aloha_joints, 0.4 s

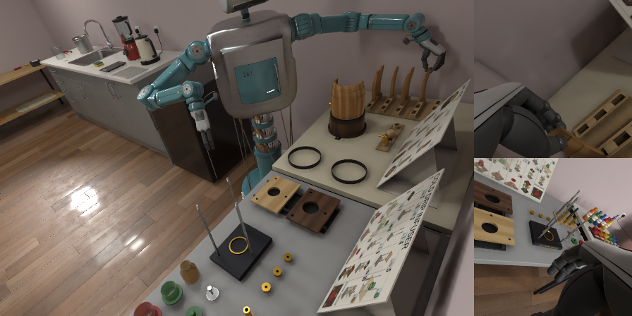R joints 32 65 -34 139 39 -83 57, 412 -271 962, 0 0 -100, 100 0 0, 59, tips 15 10 124, 24 84 125, 6 84 125. L joints 122 119 -112 77 76 -54 4, 228 773 946, -3 -3 -100, -72 -69 4, 3, tips 15 -37 123, 24 -54 125, 7 -56 124. Torso joints 324. Base. Camera 1385 -138 1575, -80 -3 -60, 11 97 -21
[2.126, 2.081, -1.946, 1.337, 1.322, -0.935, 0.074, 0.03, 0.015, -0.037, 0.123, 0.024, -0.054, 0.125, 0.007, -0.056, 0.124, 0.557, 1.129, -0.591, 2.418, 0.681, -1.449, 1.000, 0.62, 0.015, 0.010, 0.124, 0.024, 0.084, 0.125, 0.006, 0.084, 0.125, 0.324, 0.000, 0.000, 0.000]

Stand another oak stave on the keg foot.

[2.103, 2.071, -1.771, 1.374, 1.335, -1.094, 0.017, 0.00, 0.024, -0.086, 0.087, 0.017, -0.026, 0.109, 0.005, -0.031, 0.108, 0.558, 1.129, -0.590, 2.418, 0.681, -1.449, 1.000, 0.62, 0.015, 0.009, 0.124, 0.024, 0.085, 0.125, 0.006, 0.084, 0.125, 0.324, 0.000, 0.000, 0.000]
